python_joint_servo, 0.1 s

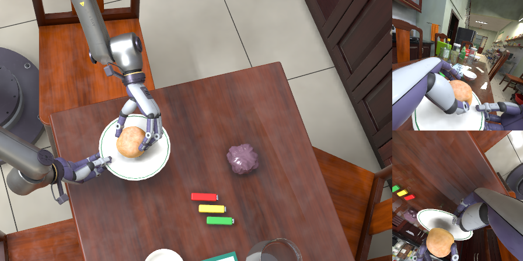R joints 3 58 59 37 46 90, 719 -128 856, 50 87 -5, -3 -4 -100, 0, tips 17 49 135, 24 64 137, 6 66 136, -13 65 133. L joints -11 62 77 -55 -25 78, 752 -54 911, 13 -81 -57, -97 0 -23, 64, tips 17 -10 137, 26 -90 138, 5 -92 138, -15 -87 134. Camera 1019 -523 2470, -8 35 -93, 85 51 12
right.servo_j([0.060, 1.014, 1.034, 0.643, 0.804, 1.573])
right.gripper.move(0.000)
right.move_thumb(0.017, 0.049, 0.135)
right.move_index(0.024, 0.064, 0.137)
right.move_middle(0.006, 0.066, 0.136)
right.move_ring(-0.013, 0.065, 0.133)
left.servo_j([-0.195, 1.079, 1.351, -0.964, -0.443, 1.364])
left.gripper.move(0.064)
left.move_thumb(0.017, -0.010, 0.137)
left.move_index(0.026, -0.090, 0.138)
left.move_middle(0.005, -0.092, 0.138)
left.move_ring(-0.015, -0.087, 0.134)

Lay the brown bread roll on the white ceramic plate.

right.servo_j([0.063, 1.014, 1.033, 0.655, 0.806, 1.562])
right.move_thumb(0.021, 0.075, 0.122)
right.move_index(0.023, 0.048, 0.131)
right.move_middle(0.005, 0.062, 0.135)
right.move_ring(-0.013, 0.064, 0.132)
left.servo_j([-0.193, 1.085, 1.345, -0.967, -0.443, 1.366])
left.gripper.move(0.062)
left.move_thumb(0.017, -0.012, 0.137)
left.move_middle(0.005, -0.091, 0.138)
left.move_ring(-0.015, -0.086, 0.133)
